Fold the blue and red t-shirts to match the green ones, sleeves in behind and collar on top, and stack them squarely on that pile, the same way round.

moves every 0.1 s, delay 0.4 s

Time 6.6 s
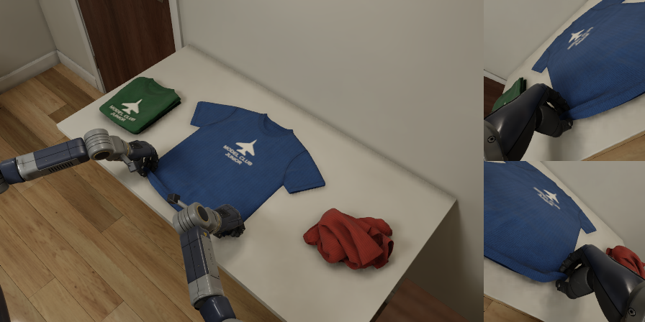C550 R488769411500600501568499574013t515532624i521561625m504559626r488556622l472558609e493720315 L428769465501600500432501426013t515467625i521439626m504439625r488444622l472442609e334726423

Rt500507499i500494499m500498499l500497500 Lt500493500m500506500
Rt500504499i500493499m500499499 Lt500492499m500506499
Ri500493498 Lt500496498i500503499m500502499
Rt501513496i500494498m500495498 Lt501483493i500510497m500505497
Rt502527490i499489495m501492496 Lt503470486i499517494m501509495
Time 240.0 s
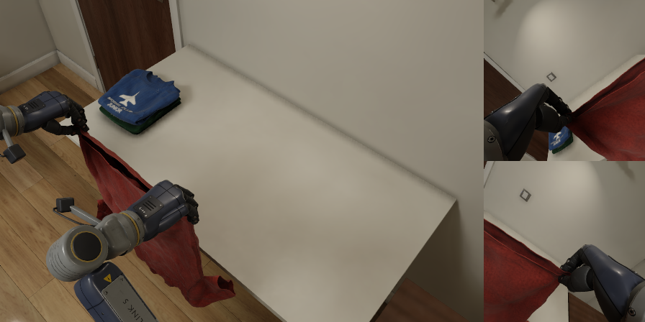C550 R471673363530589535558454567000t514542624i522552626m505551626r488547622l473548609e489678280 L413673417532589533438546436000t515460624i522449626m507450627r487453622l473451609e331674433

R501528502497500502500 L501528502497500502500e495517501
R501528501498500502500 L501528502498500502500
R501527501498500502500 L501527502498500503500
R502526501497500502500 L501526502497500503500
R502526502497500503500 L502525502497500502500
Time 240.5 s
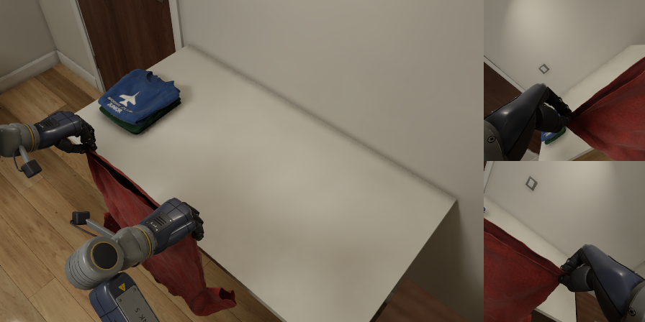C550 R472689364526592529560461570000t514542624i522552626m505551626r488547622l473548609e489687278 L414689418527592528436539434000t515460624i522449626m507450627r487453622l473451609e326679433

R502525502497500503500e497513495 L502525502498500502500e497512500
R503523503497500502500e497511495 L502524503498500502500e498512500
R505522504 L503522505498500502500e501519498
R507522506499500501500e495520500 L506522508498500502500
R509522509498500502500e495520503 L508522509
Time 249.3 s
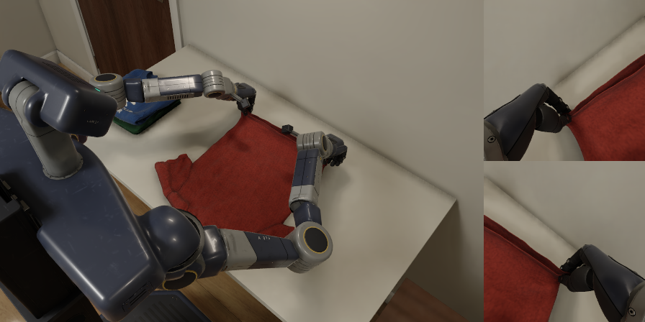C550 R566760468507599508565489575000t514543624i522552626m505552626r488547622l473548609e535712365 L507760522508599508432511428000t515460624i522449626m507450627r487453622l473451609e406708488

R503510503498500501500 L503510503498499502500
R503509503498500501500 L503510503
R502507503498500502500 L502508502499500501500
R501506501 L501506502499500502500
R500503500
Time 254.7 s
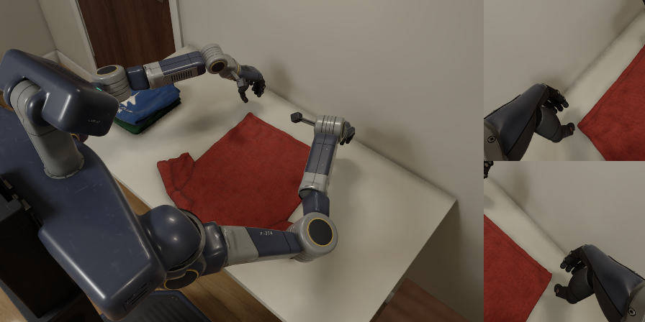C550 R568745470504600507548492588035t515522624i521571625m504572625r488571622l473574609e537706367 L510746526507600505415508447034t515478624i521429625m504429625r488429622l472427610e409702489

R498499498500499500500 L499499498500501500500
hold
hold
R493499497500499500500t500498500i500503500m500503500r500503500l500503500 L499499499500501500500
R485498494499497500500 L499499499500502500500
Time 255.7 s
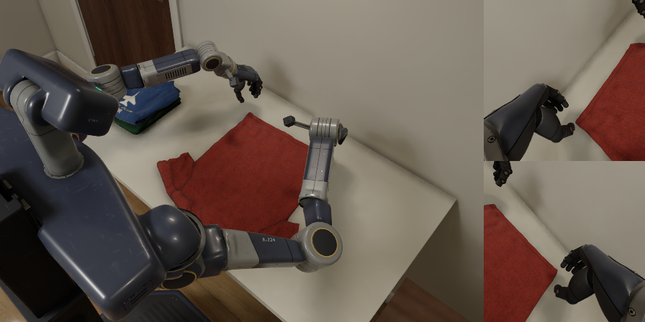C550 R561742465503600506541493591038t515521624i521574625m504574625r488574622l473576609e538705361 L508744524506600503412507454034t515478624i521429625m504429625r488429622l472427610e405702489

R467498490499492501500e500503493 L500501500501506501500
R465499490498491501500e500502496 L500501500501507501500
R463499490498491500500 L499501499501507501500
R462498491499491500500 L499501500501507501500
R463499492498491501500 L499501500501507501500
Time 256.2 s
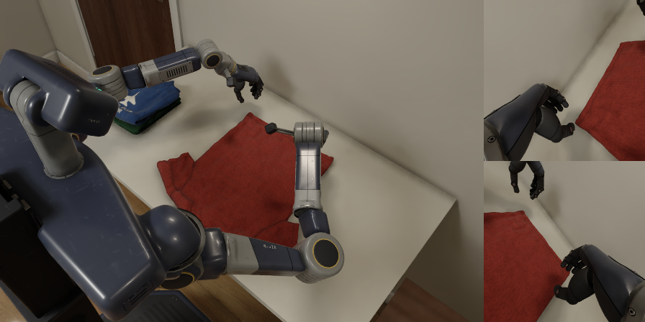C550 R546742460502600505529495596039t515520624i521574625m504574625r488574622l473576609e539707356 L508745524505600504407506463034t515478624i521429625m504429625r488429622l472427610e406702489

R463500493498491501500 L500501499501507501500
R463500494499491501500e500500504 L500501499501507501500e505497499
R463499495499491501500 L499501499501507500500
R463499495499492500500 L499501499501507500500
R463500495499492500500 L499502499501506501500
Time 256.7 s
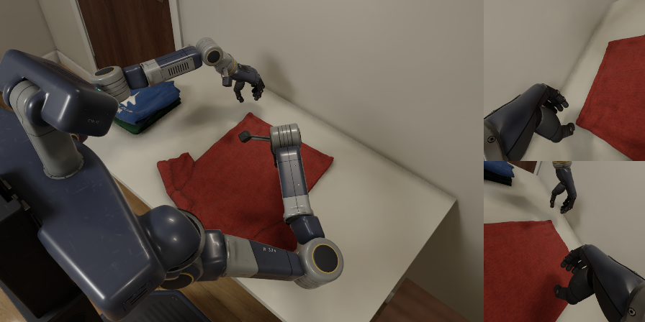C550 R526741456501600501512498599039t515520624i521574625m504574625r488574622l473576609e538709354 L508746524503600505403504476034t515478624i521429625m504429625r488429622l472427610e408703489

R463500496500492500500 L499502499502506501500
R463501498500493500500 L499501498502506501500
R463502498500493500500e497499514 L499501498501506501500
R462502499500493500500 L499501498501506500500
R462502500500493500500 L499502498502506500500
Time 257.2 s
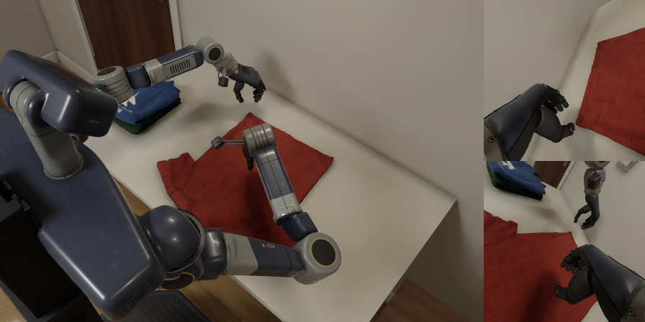C550 R505742453500600500496500600039t515520624i521574625m504574625r488574622l473576609e538710357 L508747524502600507401503489034t515478624i521429625m504429625r488429622l472427610e410702488

R462503500500493501500 L499502499502506501500
R462503501500493501500 L499501499502506501500
R463503502500493500500 L499501498502506500500
R465503502500493500500e492498522 L499501498501506500500
R468503502500494500500 L499501498501506501500
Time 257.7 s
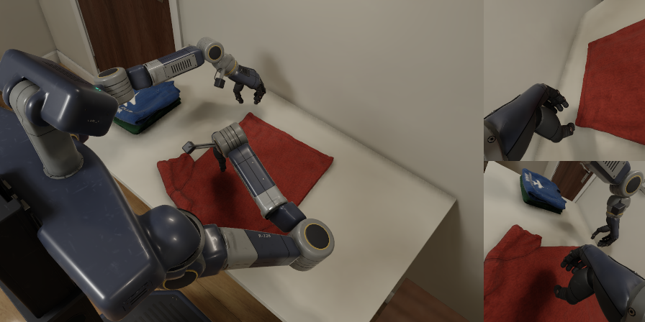C550 R484743453500600500482500598039t515520624i521574625m504574625r488574622l473576609e536710366 L508748524502599510400502501034t515478624i521429625m504429625r488429622l472427610e411703488

R471503503500494500500 L499501498501505501500
R474503503501495500500 L499501498501504500500
R476502502501496500500 L499501498501504500500
R479502502500496501500 L499500498501503500500
R484501502500497501500 L499500498501502500500
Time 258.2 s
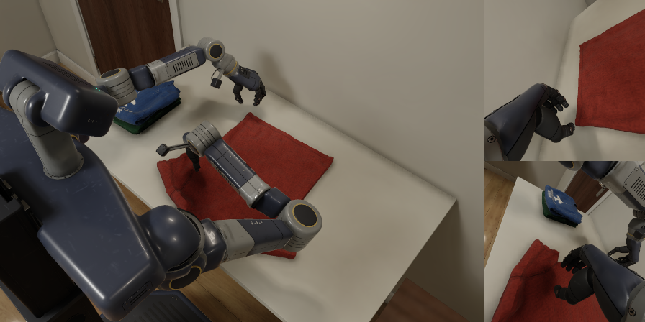C550 R465745455500600500470500595039t515520624i521574625m504574625r488574622l473576609e531711378 L508750524502599512401501513034t515478624i521429625m504429625r488429622l472427610e413703487

R491500500 L499500499
R497500499
hold
hold
hold
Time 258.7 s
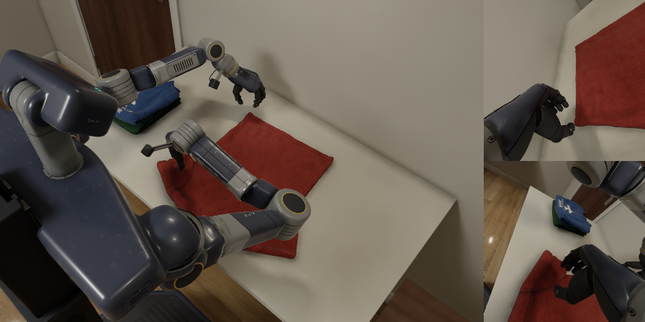C550 R454746457500600500463500593039t515520624i521574625m504574625r488574622l473576609e526711386 L507750524503599513402500519034t515478624i521429625m504429625r488429622l472427610e413704487

hold
L499499499
R499499499500499500500 L498499500 B500500499
R498499500 L497499500 B500501497
R498499500 L495499501500499500500 B500501495
R497500500500499499500 L494499502 B499501494
R496500500500498499500 L493499502500499500500 B499501493
R495499500500498500500 L491499502500498500500 B500502492
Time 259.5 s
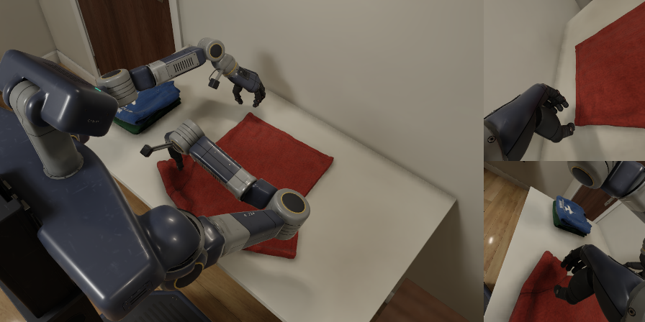C550 R454746457499600500462500593039t515520624i521574625m504574625r488574622l473576609e525712386 L507750524503599513402500519034t515478624i521429625m504429625r488429622l472427610e414704487

R495499500501498500500 L490499504 B500502490
R495500501500498500500e500497502 L489500505500498500500 B499502489
R494500501500497500500 L488499505500497500500 B499503487
R493499500500497500500 L486499505501497500500 B500503486
R492499501500497500500 L485499506500497500500e488499503 B500503485
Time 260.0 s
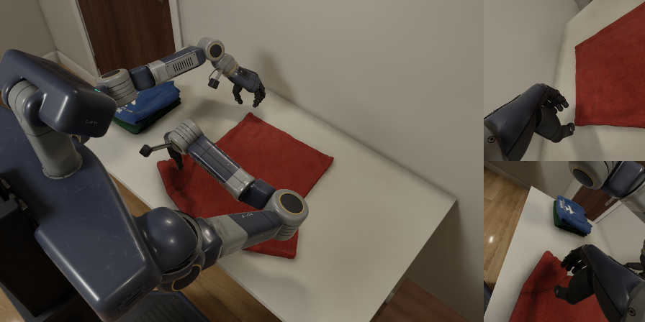C550 R453746457500600500462500593039t515520624i521574625m504574625r488574622l473576609e524711386 L507750524503599513402500519034t515478624i521429625m504429625r488429622l472427610e413705488

R493499502500497500500 L485499508500497501500 B499503484
R493500502500497500500 L484499508500496500500 B499504483
R491499501501496500500 L482499507500496500500 B499504482
R490499501501496500500 L481499509500496500500 B499504481
R491500502500496500500 L481499509500496500500 B499504480
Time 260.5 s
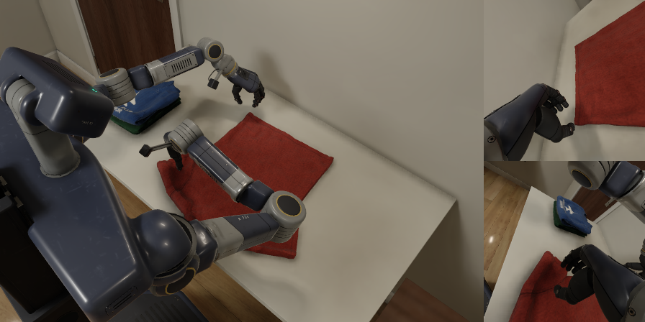C550 R453746457500600500462500593039t515520624i521574625m504574625r488574622l473576609e522710383 L507750524503599513402500519034t515478624i521429625m504429625r488429622l472427610e411705491

R491500502500496500500 L480499509500496500500 B500504480
R490499502500496500500 L480499509500496500500 B500504479
R489499502500495501500 L479499510500496500500e483499503 B499504478
R489499502500495501500 L478499510500495500500 B499505477
R489499501500495500500 L477498510501495500500 B499505477
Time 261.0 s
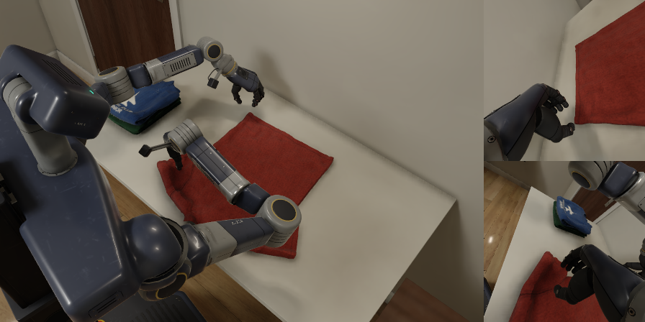C550 R453746457500600500462500593039t515520624i521574625m504574625r488574622l473576609e519710380 L506750524503599513402500518034t515478624i521429625m504429625r488429622l472427610e410707494

R489499502500495500500 L478499510500495501500 B499505477
R489500503501496500500 L478500511500495501500 B499505476
R489500502501496500500 L477499511500495500500 B499505476
R489500502500495500500 L477499511500496500500 B499505476
R488499502500495500500e497495508 L477499510500496500500 B499505476
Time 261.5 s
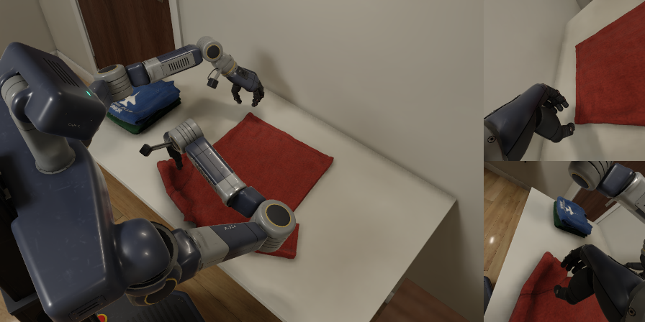C550 R453746457500600500462500592039t515520624i521574625m504574625r488574622l473576609e516709377 L506750524503599514402500518034t515478624i521429625m504429625r488429622l472427610e408708497

R488499502500495500500 L477499510500495500500 B499505476
R489499502500495500500 L477499511500495500500e481500501 B499505476
R489499502500495500500 L477499511500495500500 B499505476
R489499502501495500500 L478499511501495500500 B499505477
R488499502501496500500 L478499510500495500500 B499504477
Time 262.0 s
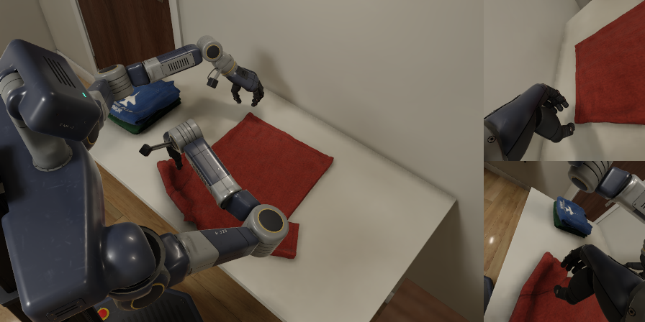C550 R453746458500600500462500592039t515520624i521574625m504574625r488574622l473576609e512708373 L506750525503599513402500519034t515478624i521429625m504429625r488429622l472427610e407710500

R489500502500496500500 L478499510500496500500 B500504478
R490500502500495500500 L479499509500496500500 B500504478
R491499502500496500500 L480499510500496501500 B499505479
R490499502500496500500 L481499509500496501500 B499505480
R489500501500496500500 L480499509500496500500e485500499 B499504481
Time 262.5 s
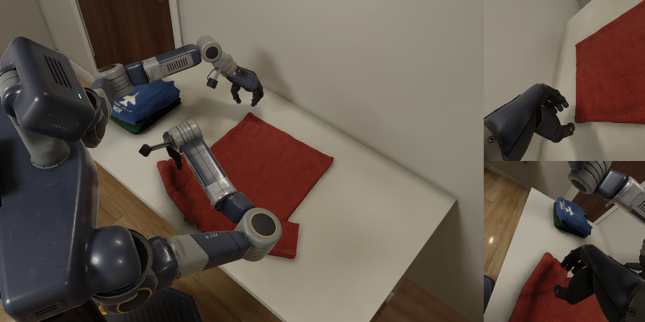C550 R453746458500600500462500592039t515520624i521574625m504574625r488574622l473576609e508708370 L506750525503599514402500518034t515478624i521429625m504429625r488429622l472427610e406711502

R491500501500496500500 L481499508500496500500e485499499 B499503481
R492499501500496500500 L483499507500496500500 B499503482
R492499501500497500500 L485499507500497500500 B500504483
R492500501500497500500 L485499507500497500500 B500504484
R493500502501497500500 L486499507500497500500 B499503486
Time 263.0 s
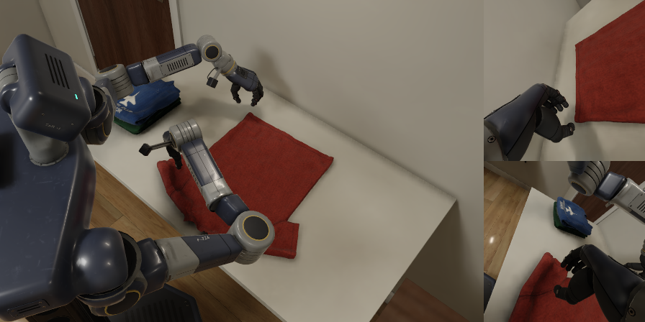C550 R453746458500600500462500592039t515520624i521574625m504574625r488574622l473576609e504708368 L505750525503599513402500518034t515478624i521429625m504429625r488429622l472427610e406712504

R493499501501498500500 L487499506500497500500 B499502487
R493499500500498500500 L488498504501498500500 B499502488
R494499500500498500500 L489499503501498500500 B500502489
R496499500500498500500 L490500504500498500500 B500502491
R496499500500498500500 L492499504500498500500 B500502492
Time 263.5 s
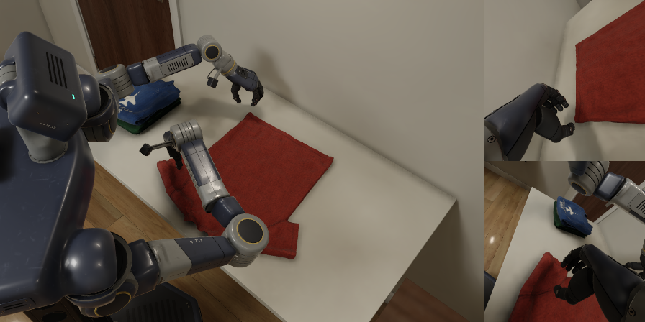C550 R453747458500600500461500592039t515520624i521574625m504574625r488574622l473576609e500708367 L506751525503599513402500518034t515478624i521429625m504429625r488429622l472427610e406713505

R496500500 L494499502 B499502493
R496499500500499500500 L494499501500499500500 B500501495
L495498501 B500501496
hold
R500500499
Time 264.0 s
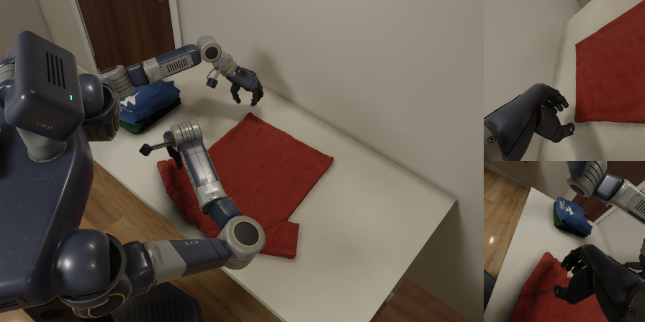C550 R453746458500600500462500592039t515520624i521574625m504574625r488574622l473576609e499708366 L506750525503599514402500518034t515478624i521429625m504429625r488429622l472427610e406714505

R499500499
L499499499
hold
hold
R496501502500498500500 L500500499500503500500
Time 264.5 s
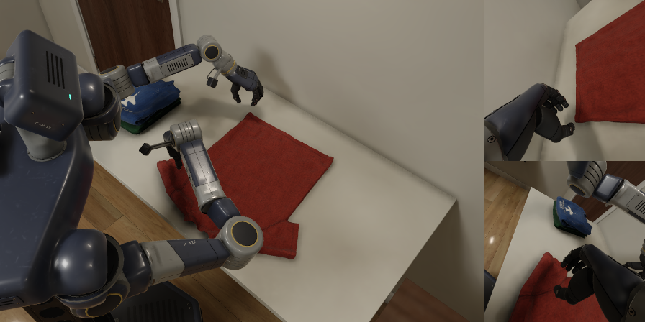C550 R453746458500600500462500592039t515520624i521574625m504574625r488574622l473576609e498708366 L506750525503599514402500518034t515478624i521429625m504429625r488429622l472427610e406715505

R492503507500496500500 L501501499499507500500
R489505510500495500500 L502503499498511500500
R488507512501494500500 L502505500498513501500
R487509513501493500500 L503506500498514501500
R487510512500492499500 L503507500499514500500
R487511511500493499500 L502509500499513500500
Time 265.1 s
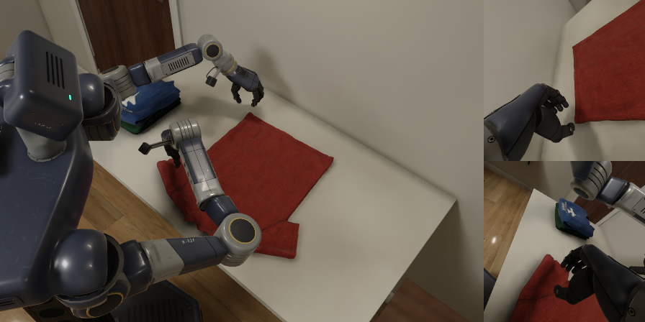C550 R451747460500600499458500591039t515520624i521574625m504574625r488574622l473576609e497708368 L506751525503599512403500525034t515478624i521429625m504429625r488429622l472427610e407715505

R487512511501494500500 L502510499498513501500
R488514511 L502512499499512501500
R489515510 L502513499499510501500
R490513508 L501512499499507501500
R492510506e493500508 L501509498500505500500
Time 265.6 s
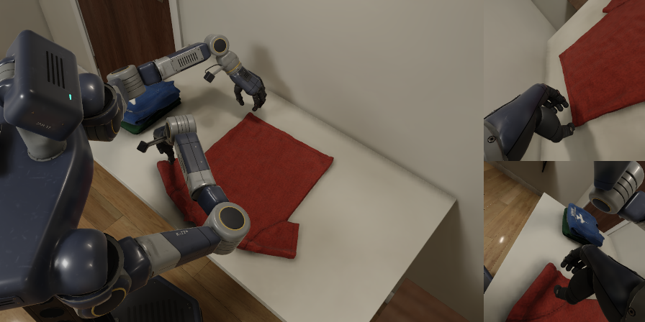C550 R444753468500600500447501584039t515520624i521574625m504574625r488574622l473576609e491709376 L508756526505600508413500550034t515478624i521429625m504429625r488429622l472427610e415715505

R496506503 L500505499500503500500
hold
R499499498500500500500
hold
hold
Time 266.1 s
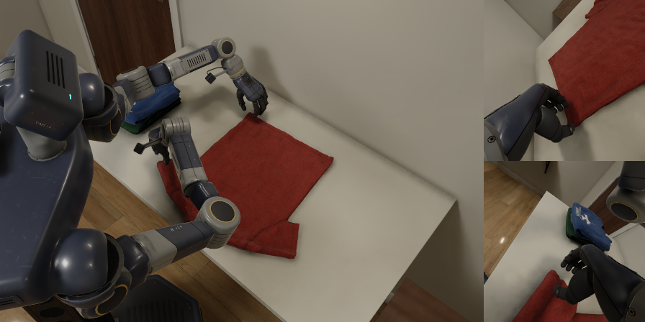C550 R439761473500600500445500584039t515520624i521574625m504574625r488574622l473576609e486712381 L509763526505600505422500563034t515478624i521429625m504429625r488429622l472427610e422715505

R500499499
R500501499 L499500499
R499505498 L499503499
R499509497 L499506499
R499511497 L498508499e501500500
R499512497 L498509499
R499512497 L498509500
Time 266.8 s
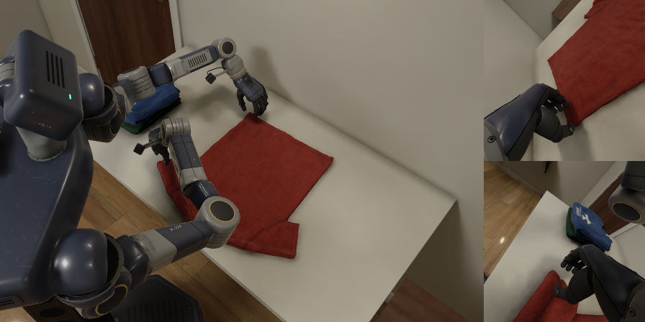C550 R439761473500600500445500584039t515520624i521574625m504574625r488574622l473576609e485712381 L509763526504600505422500563034t515478624i521429625m504429625r488429622l472427610e422715504

R499511497 L499508499
R499509497 L499506499
R499506498 L499504499
L498503499
Rt501499501
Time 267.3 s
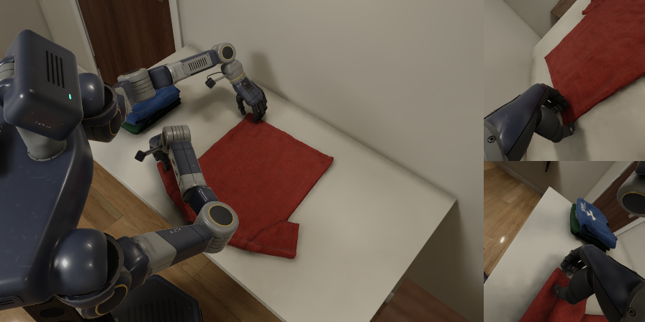C550 R439768472500600500445500584039t515520624i521574625m504574625r488574622l473576609e485715380 L509768526504600505422500563034t515478624i521429625m504429625r488429622l472427610e422716504

hold
hold
R500503498t501505500i500495500m500495500r500495500l500495500 L499503499t500496500i500504500m500505500r500505500l500504500
R500503497 L500503498
R501503496t500505500i500495500m500495500r500495500l500495500 L500503498t500496500i500504500r500505500l500505500
Rt500505500i500495500m500495500r500495500l500495500 L500503499t499497500i500504500m500505500r500505500l500505500
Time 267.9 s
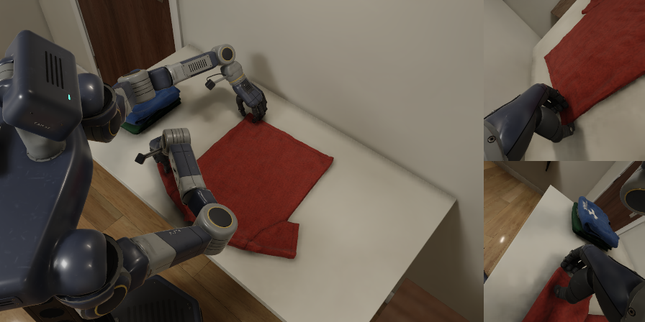C550 R439769472500600500445500584039t515520624i521574625m504574625r488574622l473576609e484716380 L509769526505600505422501563033t515478624i521430625m504429625r488429622l472427610e422717503

R500503497t500504500i500495500m500495500r500495500l500495500 L500503499t499497500i501504500m500505500r500505500l500506500
R500503497t500505500i500495500m500495500r500495500l500495500 L500503499t500497500m500505500r500505500l500506500
R501503497t501505500i500494500m500495500r500495500l500495500 L499503499t500496500i500504500m500505500r500505500l500506499
R501503497t501505500i500494500m500495500r500495500l500495500 L499503498t500496500m500505500r500505500l500506500
R500503497t500505500i500494500m500495500r500495500l500495500 L500503498t500496500i500504500m500505500r500505500l500506500
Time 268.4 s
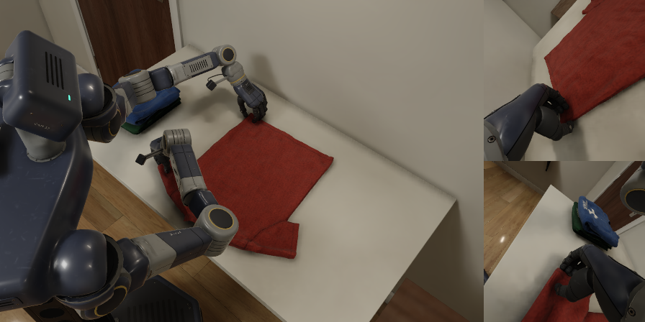C550 R439769471500600500445500584028t515524625i521567626m504567625r488567622l472569609e485716379 L510769525505600505422501563023t515473624i520434625m504436625r488436622l472434610e423717503

R500503497t500505500i500494500m500495500r500494500l500495500 Lt500496500i500504500m500505500r500506500l500505500
R500503497t500506500i500494500m500495500r500494500l500495500 L499503499t500496500m500505500r500506500l501506500
R501503497t500506500i500494500m500494500r500494500l500495500 L500503498t500496500i500503500m500505500r500506500l501506500
R501503497t500507500i500493500m500494500r500494500l500495500 Lt500496500i500503500m500506499r500506500l500506500
R500503497t500507500i500493499m500494500r500494500l500494500 L500503498t500495500i500503501m500506500r500505500
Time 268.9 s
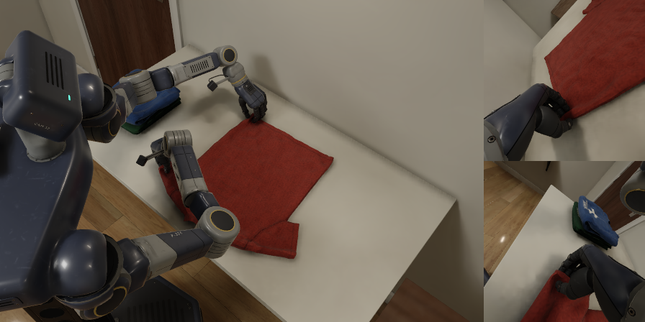C550 R440769470500600500445500584015t515530625i521559626m504559626r488560622l472562609e485717378 L511769524505600505422501563011t515468624i521440625m504443625r488443622l472443610e424717503

R500503497t500508499i500493498m500494499r500494500l500494500 Lt500495500i500503501m500506500
R501504497t500505499i500496499m500498499l501494500 L500503499t500494500i500504501
R501504497t502518494i499489496m500495498 L500503499i500505500m501502499
R501504496t503530487i498482492m501492496 L500504498t500496499i500506499
Rt505538480i497477489m501489494 Lt500488496i500505498m501504498
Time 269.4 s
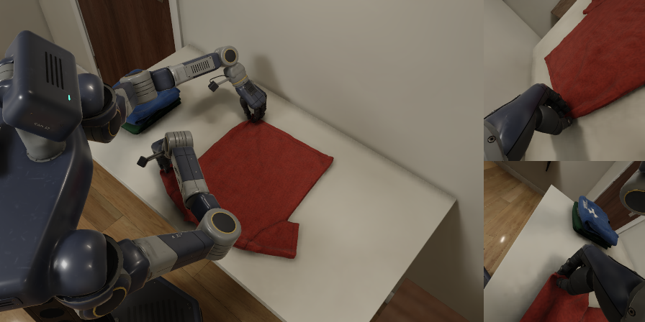C550 R440769469500600500445500584002t515535626i521551626m504552626r488550622l472553609e486717377 L511769524505600505422501563002t515464625i521445625m503450626r488452622l472451609e424717503

Lt502474490i499511495m501508496
Lt504462483i499517492m501511495
Lt504459479i498520490m501512493
hold
hold
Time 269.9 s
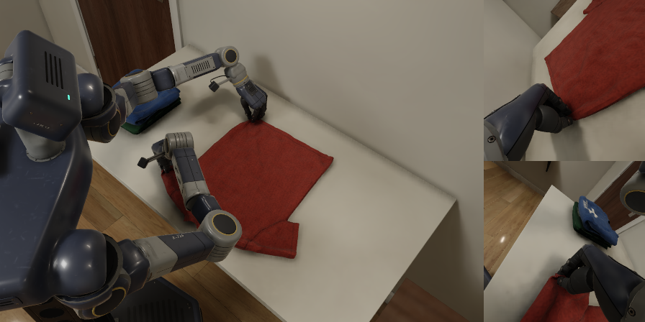C550 R441769468500600500445500584000t514538625i521551626m503551626r488547622l473548609e486717376 L512769523505600505422501563000t515465626i521449626m504451626r488453622l472451609e424717503

Lt504461480
Lm502511494
hold
hold
hold
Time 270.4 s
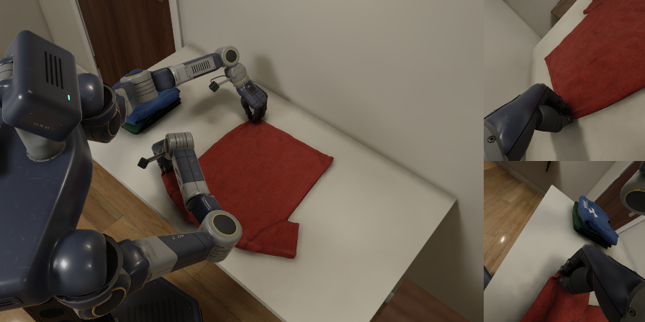C550 R441769468500600500445500584000t514539625i521551626m503550625r488547622l473548609e487717376 L512769523505600505422501563000t517462625i522448626m503452626r488453622l472451609e424717503

R500498498 L498502499
R501494498 L498500499
R501489498e504493501 L499498498
R501486497500499500500 L499496498
R502485497 L499494498
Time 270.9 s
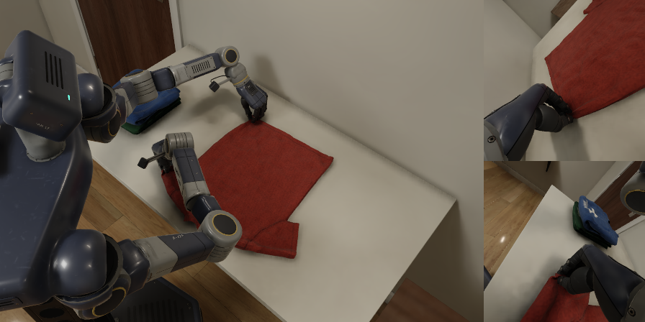C550 R441769468500600500445500584000t514539625i521551626m503550625r488547622l473548609e487717376 L512769523505600505422501563000t517462625i523448626m507451626r488453622l472451609e424717503

R502484497 L500492498
R503483495 L501492498
R504483495 L501492497
R504483494500499500500 L502492497
R505482494 L502492497
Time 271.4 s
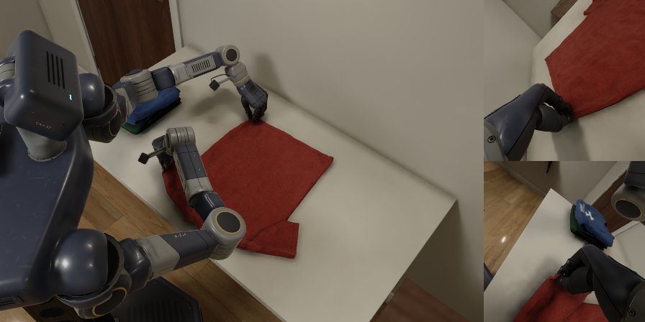C550 R442763467500600500444500583000t514539625i521551626m503550625r488547622l473548609e489715375 L512767523504600505422500563000t518462625i523448626m507451626r488453622l472451609e424717503

R508481492500499500500e508490495 L502492496
R510481490500499500500 L503492496
R511482488500498500500 L504492495
R513483488500498500500 L504492495
R514485487 L505492495
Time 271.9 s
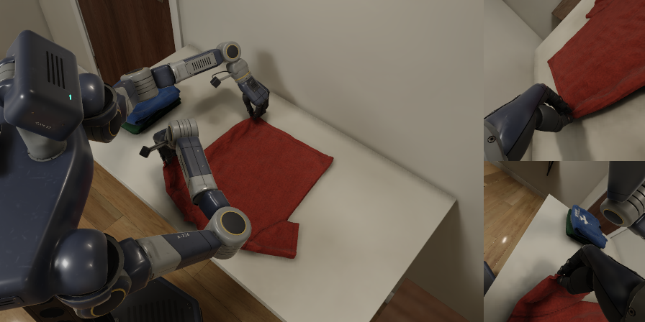C550 R445753465500600500443500582000t514539625i521551626m503550625r488547622l473548609e491711374 L513763522504600505422500563000t518462625i523448626m507451626r488453622l472451609e425715504

R514486486500498500500 L505493494e505494502
R515488486 L505494494
R516489486500498500500 L505494494
R516490485500498500500 L506495494
R516492484499498500500 L506495494
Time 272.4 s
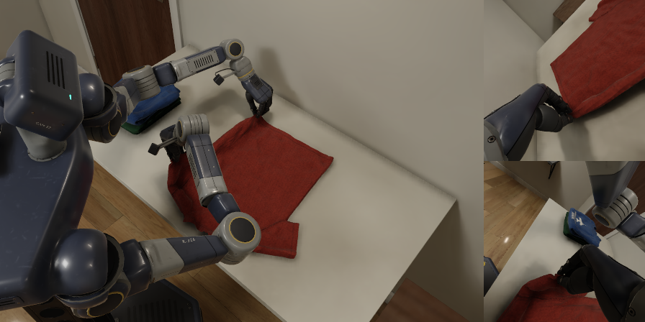C550 R452744458500600500441500581000t514539625i521551626m503550625r488547622l473548609e496708368 L516759520504600505422500563000t518462625i523448626m507451626r488453622l472451609e426714504

R517494484499498500500e507496486 L506496494
R518495484500498500500 L506497494
R518497484500498500500 L506498494
R517500484500498500500 L506498494
R517502484500498500500 L506499493
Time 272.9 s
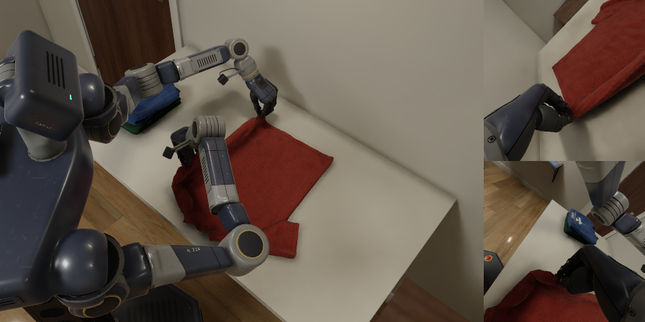C550 R462739450500600500438500578000t514539624i521551626m503550625r488547622l473548609e500707361 L519757517504600505422500563000t518462625i523448626m507451626r488453622l472451609e428712505

R518503484500498500500 L506500493
R518504484500498500500 L506501493
R517505484499498499500 L505501494
R516506485499498499500 L505501494
R515508486500498500500e501503487 L505501495
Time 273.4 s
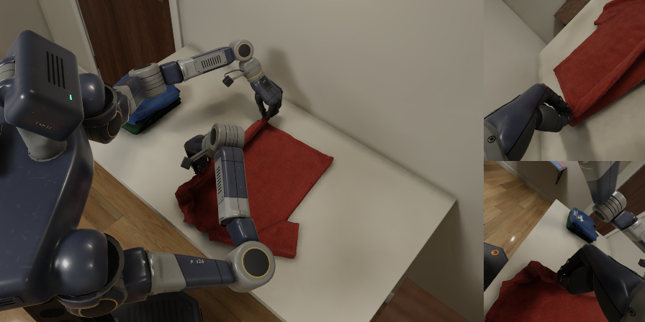C550 R472739442500600500435500576000t514539624i521551626m503550625r488547622l473548609e503708352 L523757514504600505422500563000t518462625i523448626m507451626r488453622l472451609e431711504

R515511486500498500500e501503486 L505502495
R515513486500498500500 L505504494
R514515487500498500500 L505505494
R512517489 L504505495
R510517491500499500500 L503505496
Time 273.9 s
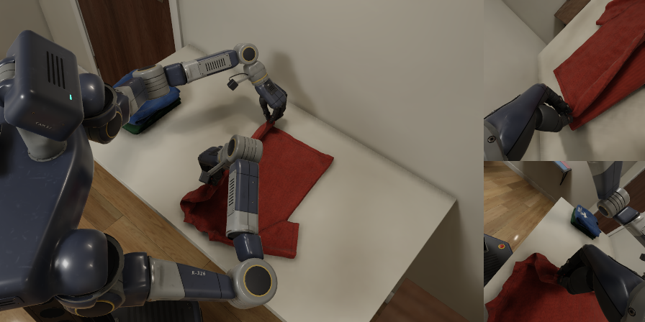C550 R482742434500600500432500573000t514539624i521551626m503550625r488547622l473548609e504710344 L527758512504600505422500563000t518462625i523448626m507451626r488453622l472451609e434712503

R507517492 L502505497
R505516493500499499500 L501505498
R504516494 L501505497
R504515496 L501505497
R503514497 L501504498
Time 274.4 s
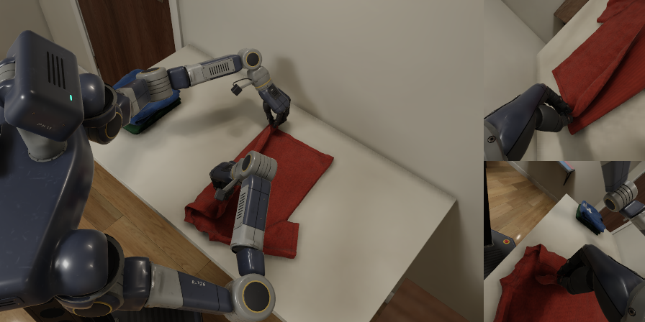C550 R489752428500600500430500571000t514539624i521551626m503550625r488547622l473548609e503715337 L530761510504600505422500563000t518462625i523448626m507451626r488453622l472451609e436713502

R502513497500499500500 L500504498
R501513497e498503499 L499504499
R500512497e499502499 L499504499
R500509498 L500503499
R500505499
